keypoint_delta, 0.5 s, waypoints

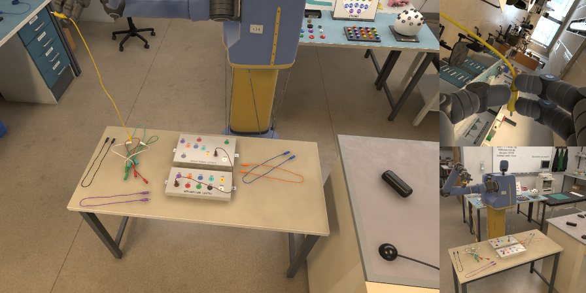R -520 458 954, -27 21 -94, 30 -91 -29, 2, tips 0 -13 159, 15 11 161, -15 13 162. Base. Camera 1249, 0 77 64, 100 0 0

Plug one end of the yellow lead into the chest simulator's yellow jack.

R500500500502496499499504501t500524482i500480486m500477485 B500500500
